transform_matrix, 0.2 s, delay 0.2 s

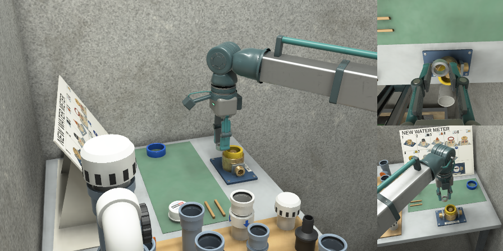R 577 -531 107, 1 0 -100, 1 -100 0, 31. Camera 924 369 594, -25 -87 -42, -96 28 -1
matrix: 1.000 0.014 0.009 0.577 0.014 -1.000 0.000 -0.531 0.009 0.000 -1.000 0.107; gripper: 0.031

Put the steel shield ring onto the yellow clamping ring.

matrix: 1.000 0.014 0.007 0.535 0.014 -1.000 -0.001 -0.550 0.007 0.001 -1.000 0.100; gripper: 0.027
